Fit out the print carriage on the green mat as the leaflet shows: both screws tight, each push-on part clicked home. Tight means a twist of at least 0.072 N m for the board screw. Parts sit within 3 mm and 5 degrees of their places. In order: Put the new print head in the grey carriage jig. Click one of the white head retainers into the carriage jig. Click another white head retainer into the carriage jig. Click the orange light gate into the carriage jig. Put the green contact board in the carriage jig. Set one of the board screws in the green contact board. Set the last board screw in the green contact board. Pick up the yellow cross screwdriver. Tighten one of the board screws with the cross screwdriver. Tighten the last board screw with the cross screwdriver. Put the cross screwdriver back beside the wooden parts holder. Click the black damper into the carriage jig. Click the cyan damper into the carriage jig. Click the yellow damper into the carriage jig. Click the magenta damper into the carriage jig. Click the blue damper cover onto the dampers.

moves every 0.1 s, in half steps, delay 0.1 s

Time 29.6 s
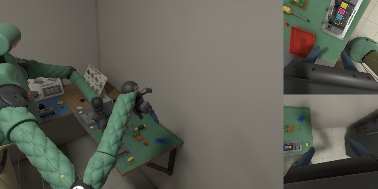C529 R518670490548587508566470431110e452676378 L437761590517598502433514427068e346694688

L420508576498486510500e417468537
L420510576497486514500e421468531
L420516576495484515500
L428528565495486517500
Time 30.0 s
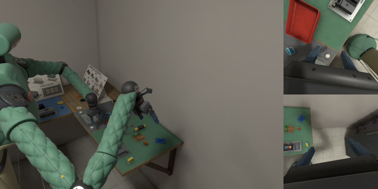C529 R518670490548587508566470431110e452676378 L419763608511599503442509419068e326688696

L438542555495488515500
L458554537496492509500
L476562520499496506500
L491560506
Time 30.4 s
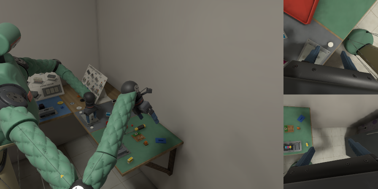C529 R518670490548587508566470431110e452676378 L407771619501600500448501414068e313686699

L496552501
L498528500
L498508500
hold
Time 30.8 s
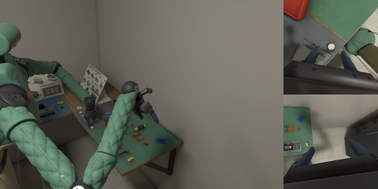C529 R519671490548587508566470431110e452676378 L406782620500600500449500414068e313690697

hold
L498516498500500500484e515506497
L501536496
L501542496
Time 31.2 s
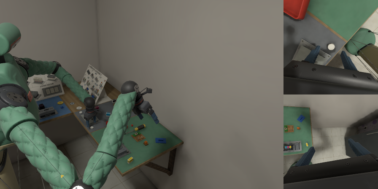C529 R518670490548587508566470431110e452676378 L406783620500600500449500414068e313690697

L498534498
L498518500
L498506502
hold
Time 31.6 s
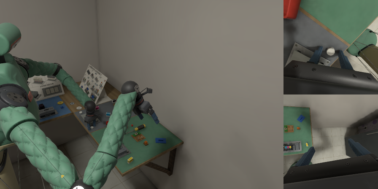C529 R519671490548587508566470431110e452676378 L406791620500600500449500414052e315693696

hold
hold
hold
hold
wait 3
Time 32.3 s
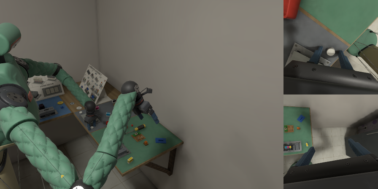C529 R518670490548587508566470431110e452676378 L406791620500600500449500414052e315693696

L498498502500500500460
L498498502500500500460
L498498500500500500460
L498498500500500500467
hold
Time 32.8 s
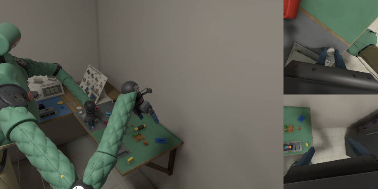C529 R518670490548587508566470431110e452676378 L406791620500600500449500414025e315693696

hold
L498484500
L498456500
L498428502
L498410502
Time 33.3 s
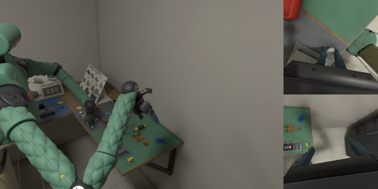C529 R518670490548587508566470431110e452676378 L406787620500600500449500414025e314692696

L505408493500502498500e510466512
L520404481501504496500e527472507
L538422463501510494500e554490496
L560452444503516493500
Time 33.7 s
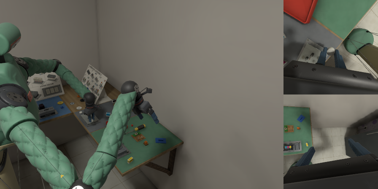C529 R518670490548587508566470431110e452676378 L408768618502600500447501415025e315685699

L575472431504518491500
L580484426502518492500
L580488422502520492500
L578494424501520496500e610524456
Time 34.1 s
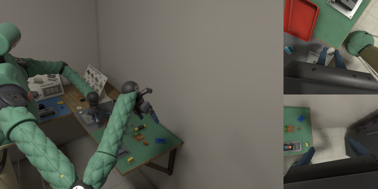C529 R519671490548587508566470431110e452676378 L422762605507600502438506422025e332689695

L576500425500520500500
L573506427499520504500
L571514428498520508500
L564524435498518510500
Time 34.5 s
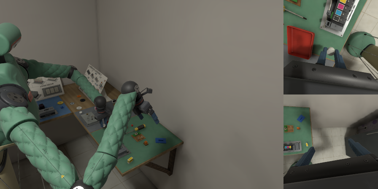C529 R518670490548587508566470431110e452676378 L439762589507600501427506432025e354694685

L551538449498514510500
L533556466499510506500
L513562484
L501560496
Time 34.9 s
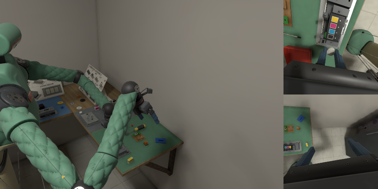C529 R519671490548587508566470431110e452676378 L451770578500600500420500440025e369699674

L496540501
L498518502
hold
L498498500
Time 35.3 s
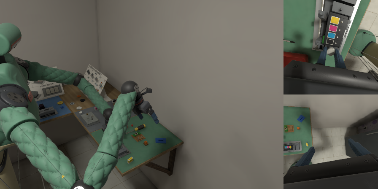C529 R518670490548587508566470431110e452676378 L451779578500600499420500440025e368703672

hold
L498500502502500500500
L498506502
L496510501502500502500
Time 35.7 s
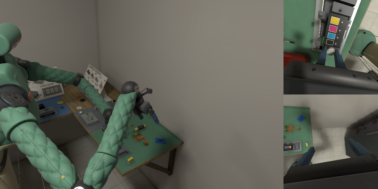C529 R519671489548587508566470431110e452676378 L451780577500600500420500440025e369703671

L496512501
L498510500
L498512500
L498512500
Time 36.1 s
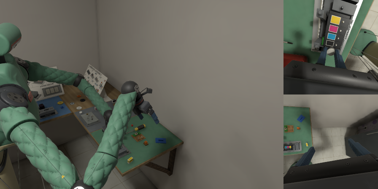C529 R518670490548587508566470431110e452676378 L451782578499600501420499440025e369704670

L498512500500500498500
L498516500
hold
L498508500
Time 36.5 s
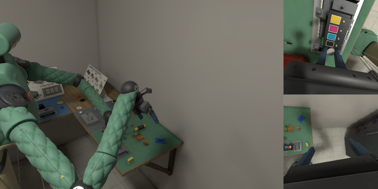C529 R518670490548587508566470431110e452676378 L451783578500600501420500440025e369704670

L498498500
L498494500
L498492500
hold
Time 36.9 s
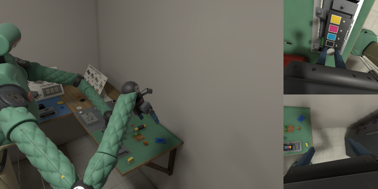C529 R519671490548587508566470431110e452676378 L451783578499600501420500440025e369705670

hold
hold
L496496501
hold
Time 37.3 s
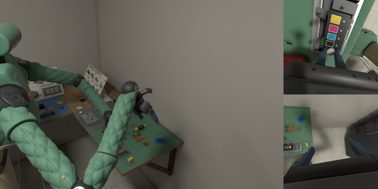C529 R518670490548587508566470431110e452676378 L451783578499600501420500440025e369704670

hold
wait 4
L498496502
L498498502500500500510
hold
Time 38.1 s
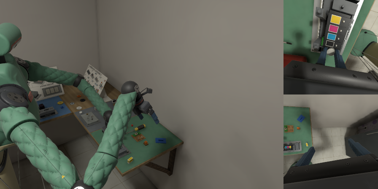C529 R518670490548587508566470431110e452676378 L451783578500600501420500440024e369704670

R497496504
R497496504
hold
hold
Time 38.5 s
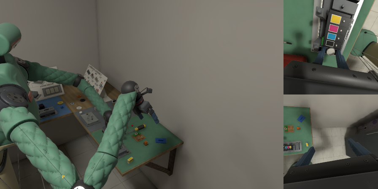C529 R518670490548587508566470431110e452676379 L451783578500600500420500440034e369705670

L496490499
L496462499
L496434501
L491416513501498496500
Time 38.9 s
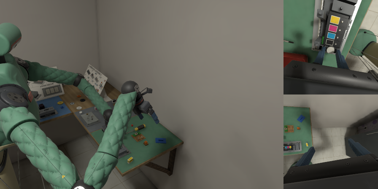C529 R519670490548587508566470431110e452676378 L451779578500600501420500440034e369703671

L480414527502494490500
L461428552502488480500
L443454570503486472500
L437472583504482470500
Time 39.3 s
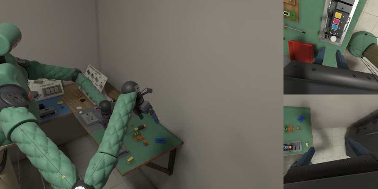C529 R519670490548587509566470431110e452676379 L446764585509600502424509436034e363696679

L434480589504480470500
L434484589503480472500
L433486591505482474500e381472546
L435488591506482481500e390466540
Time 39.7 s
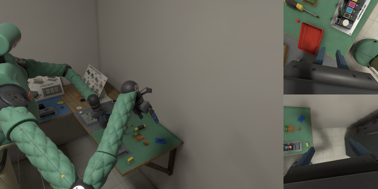C529 R518670490548587508566470431110e452676378 L433759603529595507437525427034e338692692

L437490594505480487500e394464532
L435492595504478491500e397462527
L433492593503480493500e400458523
L427498592503480496500e402456520
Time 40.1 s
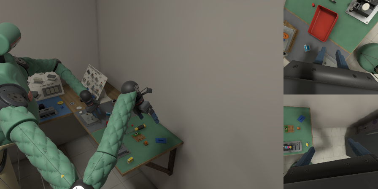C529 R518670490548587508566470431110e452676378 L420758622536592515451533420034e314684699

L428498588500482500500e407452514
L424502587497480504500e408446513
L422504585495480505500
L421506580493482505500
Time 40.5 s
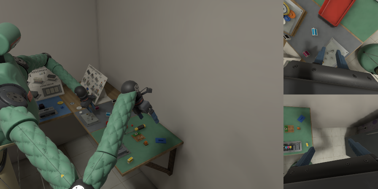C529 R518670490548587508566470431110e452676378 L405758640534592519462532413034e292673703

L421506580489482506500
L420508578485482505500
L422510574481484504500
L422512574477484504500
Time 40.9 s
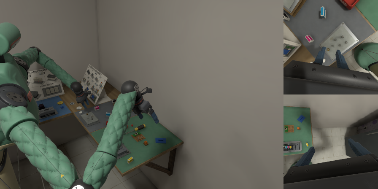C529 R518670490548587508566470431110e452676378 L389760657528595515473523407034e272661702

L422514574473484501500
L428526565475486501500
L441536554480490500500
L461552535485492501500
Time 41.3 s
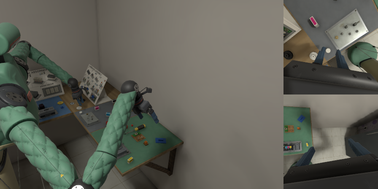C529 R518670490548587508566470431110e452676379 L374765671526597501482506402034e255647699

L478560520492496500500
L491560504496498501500
L496550501
L498528498
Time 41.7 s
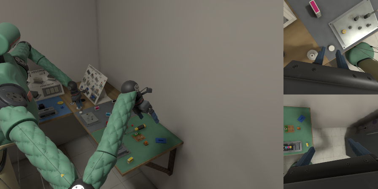C529 R518670491548587508566470431110e453676379 L369777676525597496486499401034e255649699

hold
hold
hold
hold
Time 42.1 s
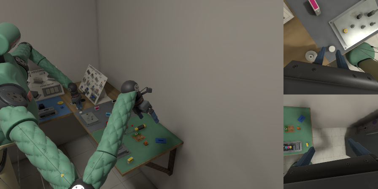C529 R518670491548587508566470431110e452676379 L369780676525597496486500401034e256650699

hold
R501498496 L500496498
R501500494 L501496496
hold
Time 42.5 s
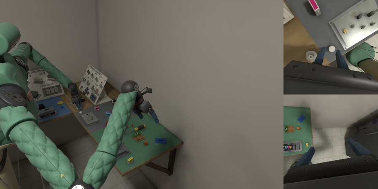C529 R518670490548587508566470431110e452676379 L369780676525597496486500401034e257651699

hold
hold
L499512494500500498517
L502526490
L502534490
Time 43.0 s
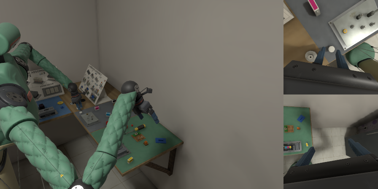C529 R518670490548587508566470431110e452676378 L370781675526597496486500401034e257651699

L502532492
L499530494
L497524495
L498512498
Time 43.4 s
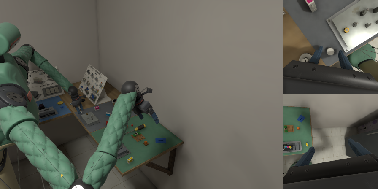C529 R519670490548587508566470431110e452676378 L370788674526596496486500401051e260655700

hold
hold
hold
L498496498500500500460
L498496498500500500460
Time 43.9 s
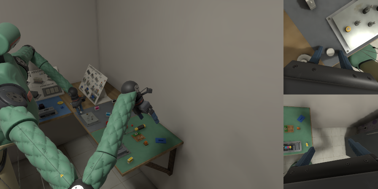C529 R518670490548587508566470431110e452676378 L370790674526596496486500401051e261657700

L498498498502500500460
hold
L498496498500500500469
hold
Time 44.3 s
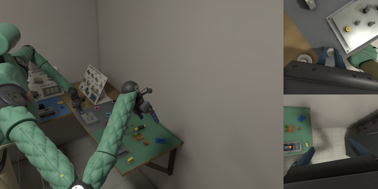C529 R519670490548587508566470431110e452676378 L370790674526597497486500401024e261657700

L500480498
L500454498
L500424498
L498402498
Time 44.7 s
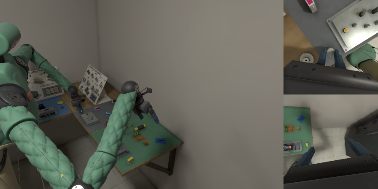C529 R519670490548587508566470431110e452676378 L370784674526597496486500401024e259655700

L509400485504502499500
L529408467509506498500
L551430447515510499500
L568456432518512500500
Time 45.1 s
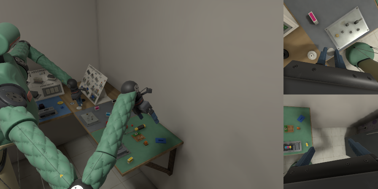C529 R518670490548587508566470431110e452676378 L374765670527596500483504402024e254647698

L580476422521512496500e588566521
L581484418521514496500
L580482416519514496500
R497496495500500500500 L577486411517514495500
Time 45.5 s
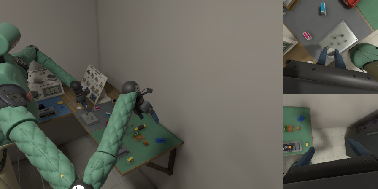C529 R519671490548587508566470431110e452676379 L390760654529595511474518405024e268657702

L575488409514516492500
R496496497 L571488408512516492500
L569490406507516493500e611566493
L569492406505516495500e614562488
